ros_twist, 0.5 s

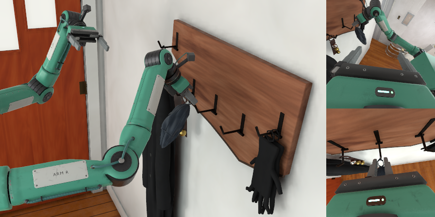R 818 -88 1521, 65 0 -76, 1 -100 0, 20. L 551 225 1645, 14 -95 -29, -96 -20 18, 110. Camera 182 -1163 2087, 39 81 -44, 91 -42 4

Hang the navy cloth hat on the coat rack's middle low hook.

right_twist: {linear: {x: 0.050, y: 0.001, z: -0.080}, angular: {x: -0.01, y: -0.18, z: 0.00}}
right_gripper: {position: 0.014}
left_twist: {linear: {x: 0.001, y: 0.000, z: 0.000}, angular: {x: 0.00, y: 0.00, z: 0.00}}
left_gripper: {position: 0.110}
